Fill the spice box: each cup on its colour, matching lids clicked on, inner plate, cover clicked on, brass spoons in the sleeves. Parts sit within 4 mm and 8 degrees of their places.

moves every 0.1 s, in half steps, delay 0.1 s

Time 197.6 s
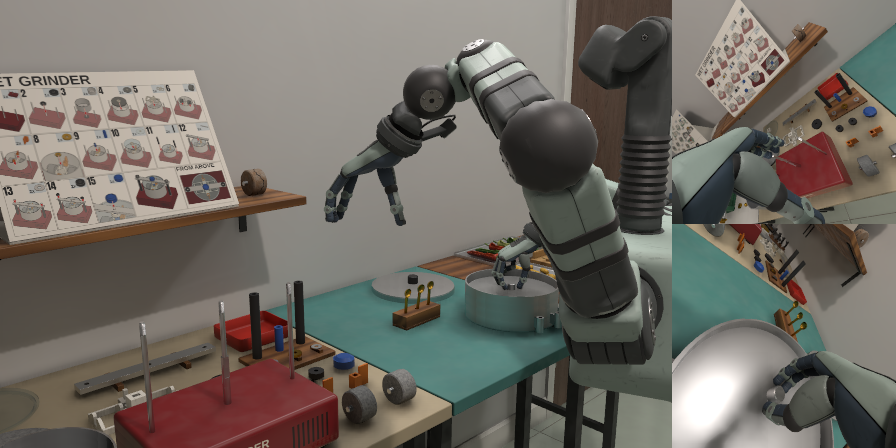C513 R600624614500600499401500510021t513522604i520556605m505557605r492535550e683583589 L510552479500600500589500455081t513510603i518411604m503411605r489410602e552520409

R490454507t500497500i500503500m500502500e485482518
R474440523502506501500t500494500i500505500m500505500r500500503e469472530
R455438541503512499500e446474546
R435450561500522500500
R425474569500530500500
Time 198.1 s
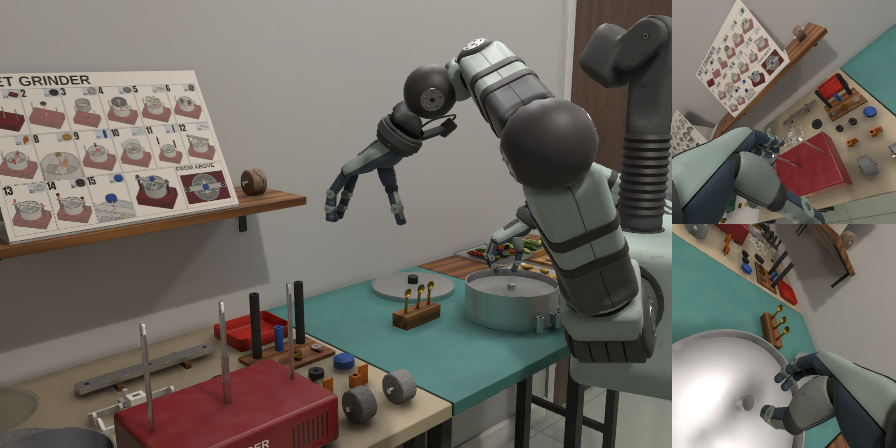C513 R594613619500600500401499514031t513518604i520561605m505561605r492534555e677579595 L510552479500600500589500455081t513510603i518411604m503411605r489410602e552520409

R418486575502534501500
R420494576503532499500
R420498576503530499500
R420498576502530501500
R420500576502530501500
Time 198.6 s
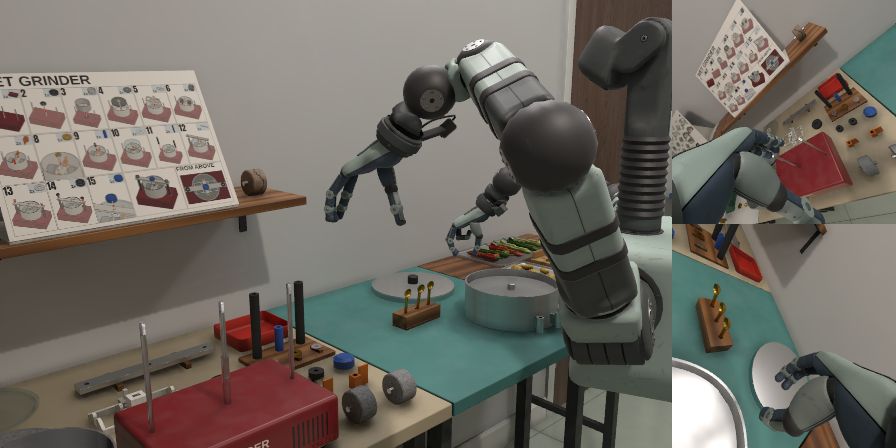C513 R574610638500600499408500540033t513516604i520562605m505562605r492534556e653576607 L510552479500600500589500455081t513510603i518411604m503411605r489410602e552520409

R419500577502530501500
R422508575503532499500
R429514569503534499500
R440526559504526500500
R456536544504514502500
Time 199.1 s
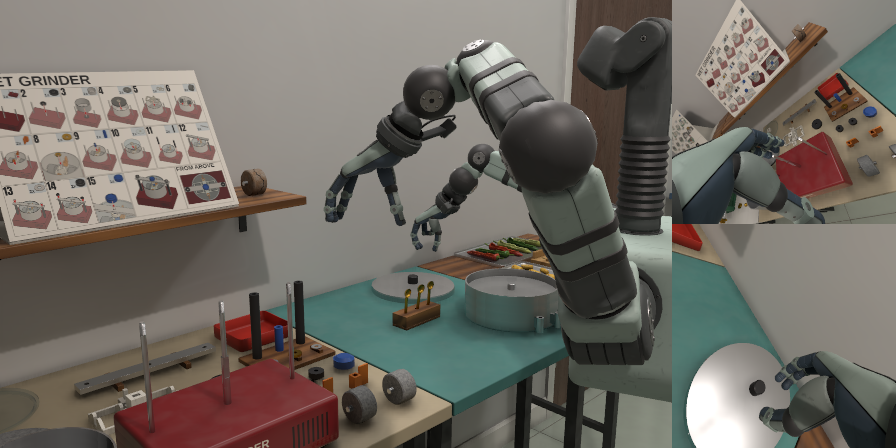C513 R553612658500600499423501564033t513516604i520562605m505562605r492534556e626572609 L510552479500600500589500455081t513510603i518411604m503411605r489410602e552520409

R475538526
R491530511
R499516502
hold
hold
